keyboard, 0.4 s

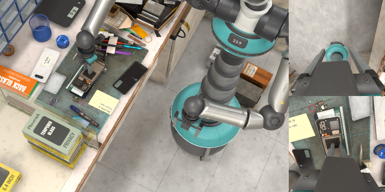R -160 1690 894, -3 100 -2, -69 -1 73, 15. L 231 1653 621, 0 100 0, -89 0 46, 80. Camera 1728, 4 91 42, 100 -4 0

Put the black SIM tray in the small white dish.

R> a11 r23 s5 e5 j1 x3
